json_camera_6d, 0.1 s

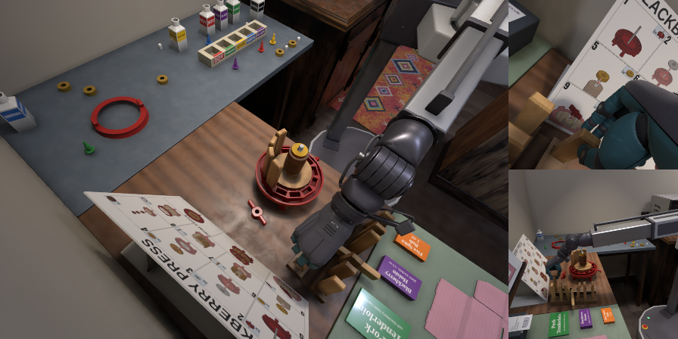R 119 181 516, -10 52 85, -72 55 -43, 11, tips 15 33 122, 24 60 122, 6 58 124, -9 32 78, -18 32 70. Base. Camera 641, 10 -52 -85
{"arm": {"position": [0.119, 0.181, 0.516], "rotation": [0.690, 0.650, -0.318, -0.716, 0.551, -0.428], "gripper": 0.011, "thumb": [0.015, 0.033, 0.122], "index": [0.024, 0.060, 0.122], "middle": [0.006, 0.058, 0.124], "ring": [-0.009, 0.032, 0.078], "little": [-0.018, 0.032, 0.070]}, "base": [0.000, 0.000, 0.000]}

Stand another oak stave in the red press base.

{"arm": {"position": [0.119, 0.182, 0.516], "rotation": [0.691, 0.649, -0.319, -0.715, 0.552, -0.429], "gripper": 0.000, "thumb": [0.016, 0.046, 0.117], "index": [0.023, 0.058, 0.121], "middle": [0.006, 0.052, 0.120], "ring": [-0.009, 0.031, 0.074], "little": [-0.017, 0.032, 0.068]}, "base": [0.000, 0.000, 0.000]}
